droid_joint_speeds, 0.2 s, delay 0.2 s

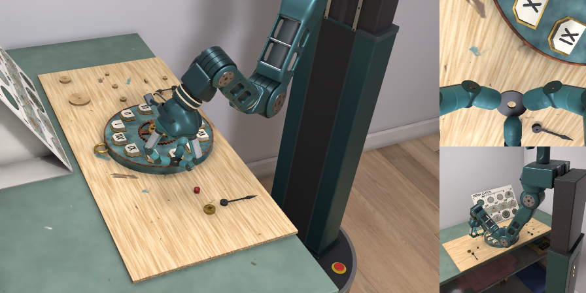R joints -8 23 112 -22 -99 -155, 518 20 82, 1 0 -100, -89 46 -1, 25, tips 0 -22 136, 17 10 136, -18 10 136. Torso joints 619. Base. Camera 1219 749 889, -61 -53 -60, -70 71 9

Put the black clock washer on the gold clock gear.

[0.59, -0.16, 0.44, -0.01, -0.24, -0.15, 0.93, 0.000, 0.000, 0.000, 0.000, 0.000, 0.000, 0.000, 0.000, 0.000, 0.000, 0.000, 0.000, 0.00]
